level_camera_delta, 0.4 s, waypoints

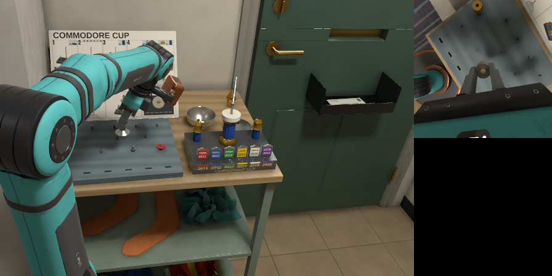R -188 680 1045, -40 91 6, 14 -1 99, 26. Camera 1590, 5 57 82, 100 -8 0

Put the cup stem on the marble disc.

R606353524500495500490
